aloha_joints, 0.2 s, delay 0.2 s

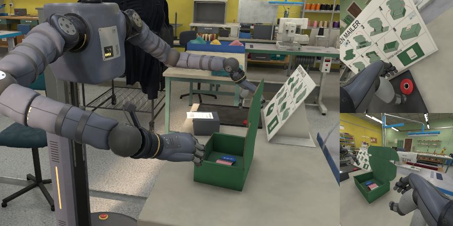R joints 36 72 -54 90 -34 41 133, 519 -300 182, -2 66 -75, 86 40 32, 34, tips 15 22 124, 21 71 125, 4 72 125, -12 72 122, -27 74 109. L joints 25 54 -25 85 41 -58 29, 585 462 89, 0 -1 -100, -97 -26 0, 68, tips 15 -5 124, 21 -88 126, 4 -89 125, -13 -89 122, -27 -91 108. Torso joints 760. Base. Camera 769 -1064 591, -34 88 -34, 93 37 2
[0.437, 0.940, -0.430, 1.477, 0.709, -1.020, 0.514, 0.71, 0.015, -0.005, 0.124, 0.021, -0.088, 0.126, 0.004, -0.089, 0.125, -0.013, -0.089, 0.122, -0.027, -0.091, 0.108, 0.635, 1.262, -0.937, 1.566, -0.586, 0.709, 2.320, 0.35, 0.015, 0.022, 0.124, 0.021, 0.071, 0.125, 0.004, 0.072, 0.125, -0.012, 0.072, 0.122, -0.027, 0.074, 0.109, 0.760, 0.000, 0.000, 0.000]

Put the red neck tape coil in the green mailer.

[0.420, 0.907, -0.442, 1.421, 0.682, -0.962, 0.502, 0.71, 0.015, -0.005, 0.124, 0.021, -0.089, 0.126, 0.004, -0.089, 0.125, -0.013, -0.090, 0.122, -0.027, -0.091, 0.108, 0.637, 1.262, -0.937, 1.566, -0.587, 0.710, 2.321, 0.35, 0.015, 0.022, 0.124, 0.021, 0.071, 0.125, 0.004, 0.071, 0.125, -0.012, 0.073, 0.122, -0.028, 0.074, 0.109, 0.760, 0.000, 0.000, 0.000]
